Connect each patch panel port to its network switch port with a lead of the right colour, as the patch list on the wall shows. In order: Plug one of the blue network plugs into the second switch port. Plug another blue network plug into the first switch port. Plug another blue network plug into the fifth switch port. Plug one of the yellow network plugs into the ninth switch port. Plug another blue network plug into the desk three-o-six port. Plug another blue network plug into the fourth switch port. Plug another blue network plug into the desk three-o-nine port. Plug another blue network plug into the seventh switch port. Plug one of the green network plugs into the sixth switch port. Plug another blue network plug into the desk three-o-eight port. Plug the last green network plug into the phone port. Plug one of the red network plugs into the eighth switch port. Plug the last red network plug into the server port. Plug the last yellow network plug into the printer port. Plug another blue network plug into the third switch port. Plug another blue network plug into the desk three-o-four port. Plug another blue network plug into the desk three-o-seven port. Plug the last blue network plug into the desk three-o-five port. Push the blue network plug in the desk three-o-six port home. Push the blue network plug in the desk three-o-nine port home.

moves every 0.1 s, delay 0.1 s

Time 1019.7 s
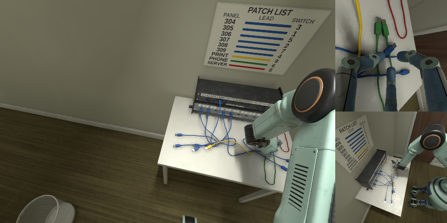C552 R627677327570570509546465419026t500479647i518510647m482510646e571551293

hold
R500500500
R501501500
R508506500500502500500
R516511501500505500500
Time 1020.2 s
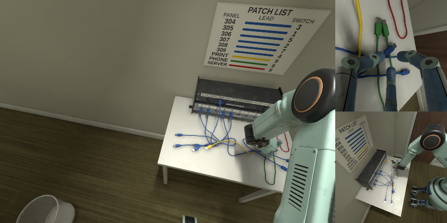C552 R627677327570571509546465419026t500479647i518510647m482510646e572552294

R517514501500504500500
R514514501500502500500
R510513500
R507511500
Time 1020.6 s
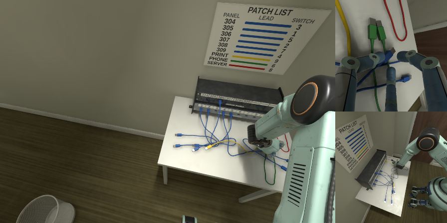C552 R634683327570571505542465416026t500479647i518510647m482510646e576558296

hold
R501502500
hold
R500500500
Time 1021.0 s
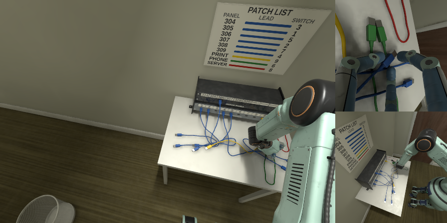C552 R635686327571571506542465416026t500479647i518510647m482510646e577560296

Rt500505500i495498500m504498500
hold
Rt500505500i495498500
Rt500505500i495498500m504498500
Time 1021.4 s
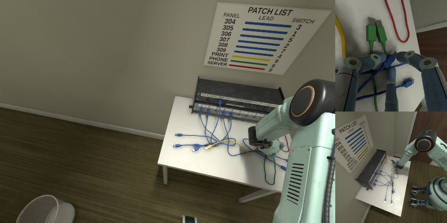C552 R635686327570571506542465416018t500483647i515508647m485509646e577559296

Rt500501499i498499499m501499499
Rt500504498i495497497m505496497
Rt500507496i492495494m509494494
Rt500508496i491495495m510494495
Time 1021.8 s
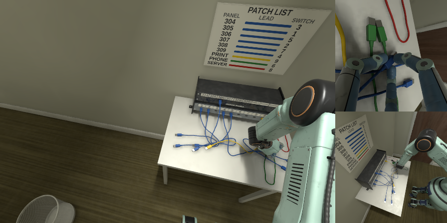C552 R635686327570571506542465416013t500485646i510506645m487508646e577559296

hold
Ri497498499m507492496
hold
hold
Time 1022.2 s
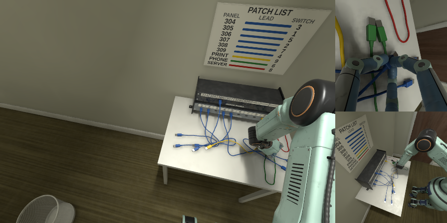C552 R635686327570571506542465416007t500486645i505503642m489509645e577559296

R498492500t500511495i494496496m512489492
R496483502500497500500t500512494i492495495m514487491
R493474507500487500500t500513494i491495494m514487490
R490468513500477500500t500510495i495497497m511488493
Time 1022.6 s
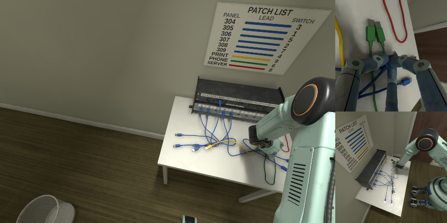C552 R634681328570571509545465418005t500487645i504502642m489509645e576553293

R486464516500471500500t500511495i495497497m512488492
R481464517500470500500t500513493i493496495m514486490
R476464518500470500500t500515492i491495494m516485488
R473465518500470500500i490495493m517484487
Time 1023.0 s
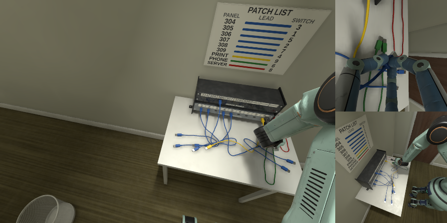C552 R627665336561571536575465444005t500487646i503502642m488508646e573539283

R470467519500471500500
R469468519500472500500t500516491i491495494
R467471521500472500500
R467476524500472501500
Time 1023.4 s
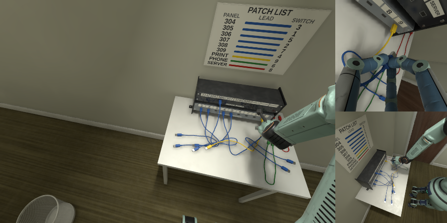C552 R613651345541570558591464480004t500486646i502501641m488508646e568528273

R467486527501474501500
R469495530502477500500i492495494m516483487
R475504533505485499500
R484509534507493499500
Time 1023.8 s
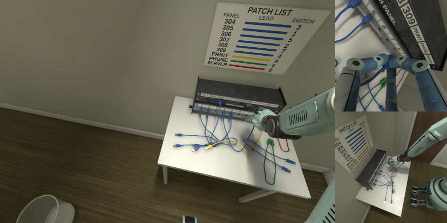C552 R599646357519569570592463511004t500486646i502501641m488507646e567529274

R493508530505497499500
R500503522
R502500511t499514492i496498497m513484489
R500500504t499513494i498499499m511485491
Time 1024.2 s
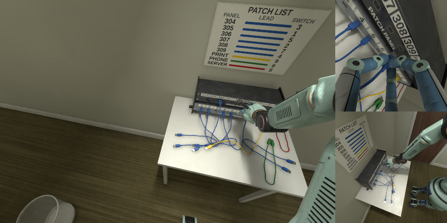C552 R597649368517565574591461513004t500486646i502501641m488507646e568534279

Rt499512494i499500500m510486491
Rt499512494
Rt499513493
hold
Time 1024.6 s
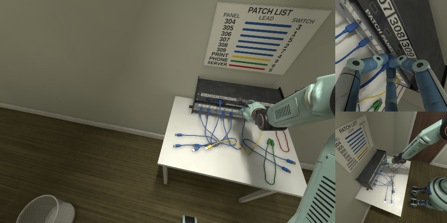C552 R597649368517565574591461513005t500486646i503502641m488507646e568534280

Rt499513493i500499500
hold
hold
hold
hold
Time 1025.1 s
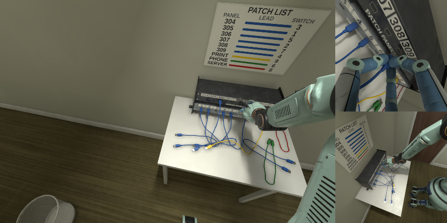C552 R597649368517565574591461513005t500486646i503501642m488507646e568534280

hold
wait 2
R502500503503499499500
R503500505505498497500
hold
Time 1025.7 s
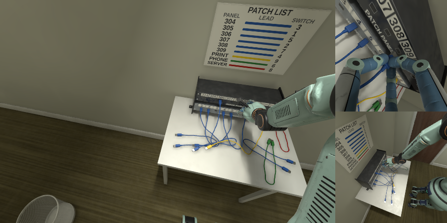C552 R597649369517563576591460513005t500486646i503501642m488507646e569535281

R501500501502499499500
Rt499513493m511485491
R500500500500500500500
Rt499513493i501500500
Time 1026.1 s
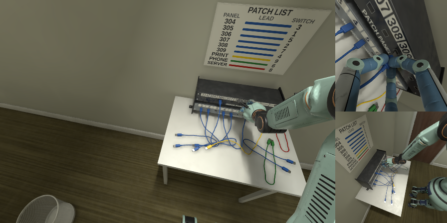C552 R598649370517560578590458513005t500486646i503501642m488507646e569535281

hold
hold
hold
Rt499513493i499499500m512485490
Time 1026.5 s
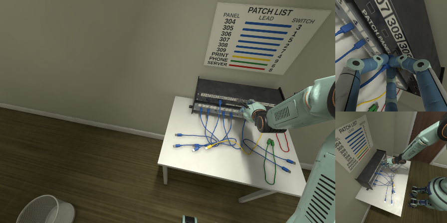C552 R597649370517561578590458513006t500486646i504502642m488507646e569535281

Rt499514493m513485490
Rt499514492i498499499
Rt499514492m513484489
Rt499515492i497499498m514484489
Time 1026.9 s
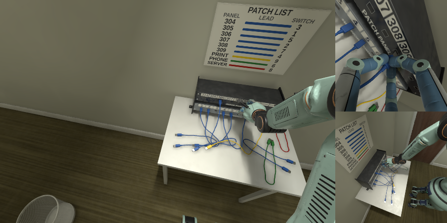C552 R597649370517561578590458513006t500486646i504502642m488507646e569535281

Rt499515492m514483488
Rt499515492
Rt499515492m515483488
Rt499516491i496498498
Rt499516491m515482487
Rt499516491m516482487
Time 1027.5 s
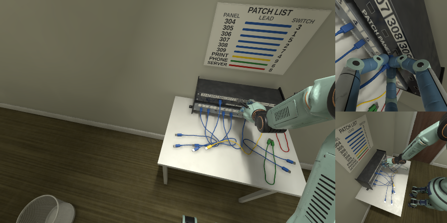C552 R597649370517561578590458513005t500487646i504502642m488507646e569535281

Rt499516491i496498497
Rt498516491i495498497m516481487
Rt498516491
Rt498516491i496498498
Rt498516491m515482487
Rt498516491
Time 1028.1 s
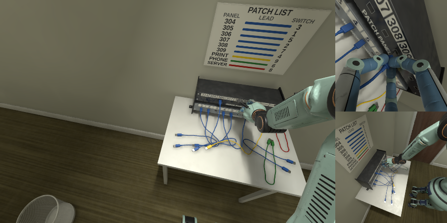C552 R597649370517561578590458513005t500486646i503501642m488507646e569535281

Rt498516491m515481487
Rt498516491
Rt498516491
Rt498516491
Rt498516491
Rt498516491
R500499501t498516491
R500499502t498516491
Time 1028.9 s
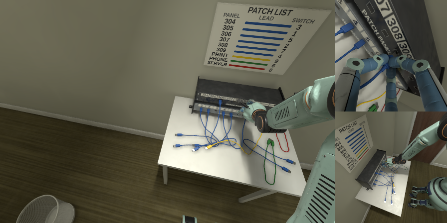C552 R597649370517561578590458513005t500486646i503501642m488507646e569535281

R501499504t498516491
R501500505t498516491
Rt498516491
Rt498516491
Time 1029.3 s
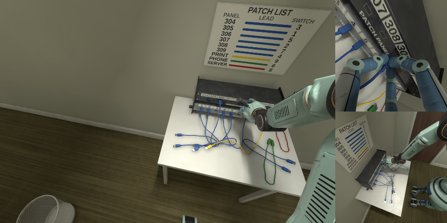C552 R598648371517561578590458513005t500486646i503501642m488507646e569536281

Rt498516491
R500500501t498516491
R500500502t498516491
R501500503t498516491
R501501505t498516491
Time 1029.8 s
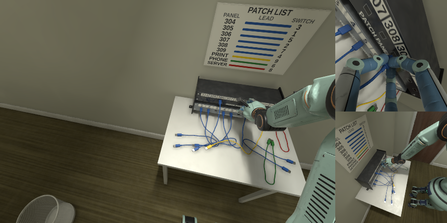C552 R598648371517561578590458513005t500486646i503501641m487507646e569536281

R501501506t498516491i497499498
R501500506t498516491
R501500504t498517491
Rt498517491
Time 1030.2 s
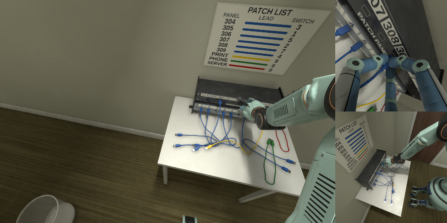C552 R598648373517561577590458513005t500486646i503501641m487506646e569536282

Rt498517491
Rt498516491i498499499
R501500503t499510495i499499499m511490493
R501500501t500502499i499500500m502498499
R500500500t500498500i502501500m499501500
R500500499t500497500i504502500m496502500
R499499497t500497500
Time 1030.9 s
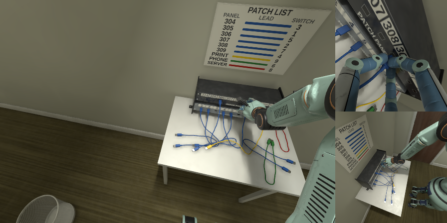C552 R598648372517561578590458513008t500484646i503501641m486507646e569536281

R498499492
R498501488i505503502m499500500
R498505488i507505503m500501500
R498506491t500499500i508506504
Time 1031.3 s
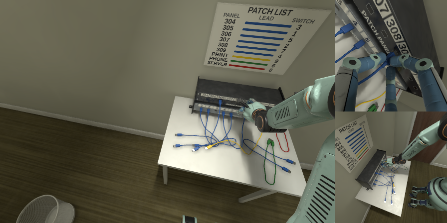C552 R597649368517561578590458513015t500481646i508503642m484508646e569535280

Ri507505504m499501501
Ri505503503
hold
hold
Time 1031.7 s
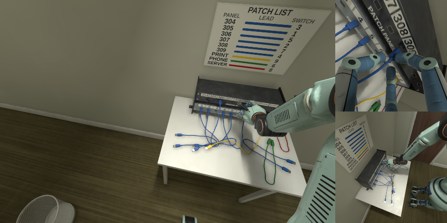C552 R597650367517561578590458513023t500481646i516509646m483509647e569535280

Rt500510500i497499500m508496500
hold
Rt500508500m508496500
Ri499499500
hold
